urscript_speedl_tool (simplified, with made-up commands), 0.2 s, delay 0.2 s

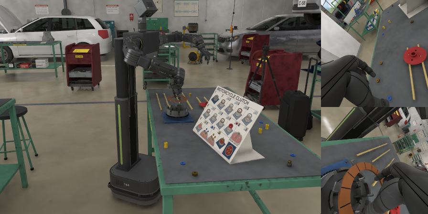R 112 518 1778, 24 97 8, -32 0 95, 47, tips 14 -1 106, 13 81 106, 5 37 62, -8 34 56, -18 33 50. L 354 365 2267, 0 100 0, -65 0 76, 34, tips 13 -8 105, 13 -71 105, 5 -37 62, -8 -34 56, -18 -33 50. Base. Camera 1504, 0 31 95, 100 0 0

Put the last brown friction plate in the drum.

right: speedl(in_tool([0.007, -0.003, 0.020, 0.04, -0.04, -0.03]), a=5)
right: rq_move(2)
right: set_thumb([0.000, 0.000, 0.000])
right: set_index([0.000, 0.000, 0.000])
right: set_middle([0.000, 0.000, 0.000])
right: set_ring([0.000, 0.000, 0.000])
right: set_little([0.000, 0.000, 0.000])
left: speedl(in_tool([0.000, 0.000, 0.000, 0.00, 0.00, 0.00]), a=5)
left: rq_move(149)
left: set_thumb([0.000, 0.000, 0.000])
left: set_index([0.000, 0.000, 0.000])
left: set_middle([0.000, 0.000, 0.000])
left: set_ring([0.000, 0.000, 0.000])
left: set_little([0.000, 0.000, 0.000])
set_base([0.000, 0.000, 0.00])
